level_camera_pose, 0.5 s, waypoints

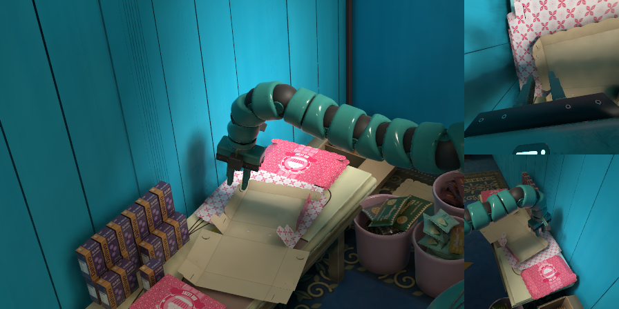R -96 1226 1530, -16 98 7, 92 17 -35, 28. Camera 1296, -5 60 80, 100 9 0
R476807632484598507592517465028

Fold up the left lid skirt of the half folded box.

R474818634484598506592517464028
